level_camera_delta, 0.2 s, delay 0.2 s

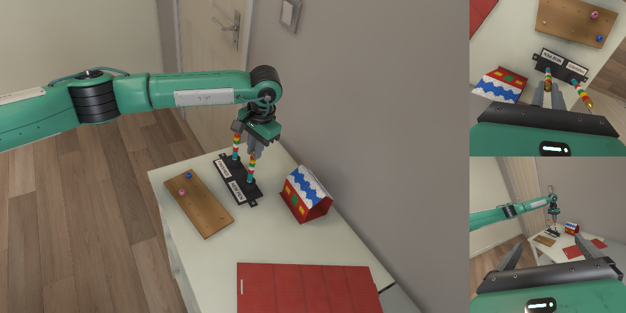R -112 355 -4, 24 16 96, 97 -4 -24, 110. L 93 576 578, 0 100 -1, -65 1 76, 15. Base. Camera 737, 5 72 69, 100 -7 0

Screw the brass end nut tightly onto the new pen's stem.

R500500500500500500500 L500500500500500500525 B500500500
